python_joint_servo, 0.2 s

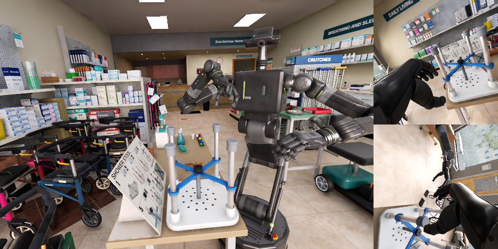R joints 64 29 -35 131 80 -95 -20, 344 -49 423, 42 5 -90, -12 99 0, 75, tips 15 2 125, 24 91 126, 6 91 125, -10 40 66, -21 39 59. L joints 3 62 -11 111 108 -32 -33, 439 244 262, 27 -54 -80, -71 45 -54, 55, tips 15 -11 124, 21 -81 125, 4 -82 125, -12 -82 121, -28 -85 109. Torso joints 362. Base. Camera 1100 361 552, -72 -64 -26, -66 75 -4
right.servo_j([1.111, 0.502, -0.610, 2.281, 1.400, -1.662, -0.351])
right.gripper.move(0.075)
right.move_thumb(0.015, 0.002, 0.125)
right.move_index(0.024, 0.091, 0.126)
right.move_middle(0.006, 0.091, 0.125)
right.move_ring(-0.010, 0.040, 0.066)
right.move_little(-0.021, 0.039, 0.059)
left.servo_j([0.054, 1.086, -0.185, 1.945, 1.879, -0.559, -0.578])
left.gripper.move(0.055)
left.move_thumb(0.015, -0.011, 0.124)
left.move_index(0.021, -0.081, 0.125)
left.move_middle(0.004, -0.082, 0.125)
left.move_ring(-0.012, -0.082, 0.121)
left.move_little(-0.028, -0.085, 0.109)
torso.move(0.362)
base.move(0.000, 0.000, 0.000)

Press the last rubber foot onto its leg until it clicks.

finish()
